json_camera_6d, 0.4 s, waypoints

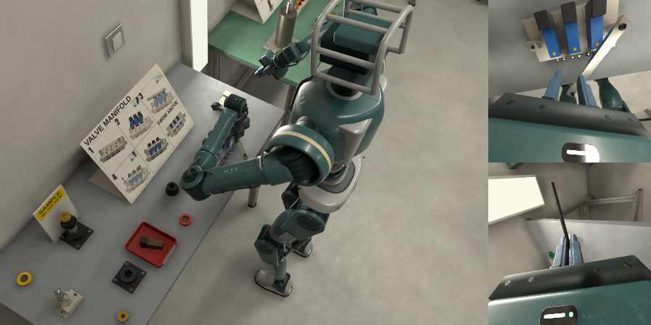R 59 -360 1790, -58 22 79, 70 64 33, 5. L -45 -76 1609, -8 54 84, 80 -47 37, 30. Base. Camera 1419, 7 -54 -84
{"right": {"position": [0.059, -0.360, 1.790], "rotation": [0.431, -0.736, 0.523, 0.695, 0.640, 0.327], "gripper": 0.005}, "left": {"position": [-0.045, -0.076, 1.609], "rotation": [-0.592, -0.704, 0.393, 0.802, -0.466, 0.374], "gripper": 0.030}, "base": [0.000, 0.000, 0.000]}

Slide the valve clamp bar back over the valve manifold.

{"right": {"position": [0.060, -0.360, 1.789], "rotation": [0.432, -0.736, 0.521, 0.695, 0.640, 0.328], "gripper": 0.000}, "left": {"position": [0.003, -0.040, 1.588], "rotation": [-0.334, -0.803, 0.494, 0.940, -0.246, 0.237], "gripper": 0.030}, "base": [0.000, 0.000, 0.000]}
